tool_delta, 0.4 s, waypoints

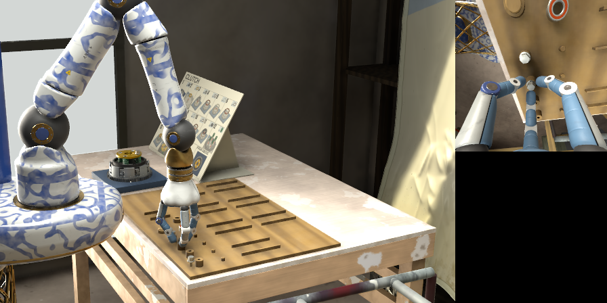R -105 670 1534, 1 100 0, 97 -1 -23, 21, tips 0 -19 147, 16 9 147, -16 9 147. Base. Camera 708, 0 29 96, 100 -1 0

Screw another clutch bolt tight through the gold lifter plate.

R500500500500500500489t500507500i495497500m504498500 B500500500
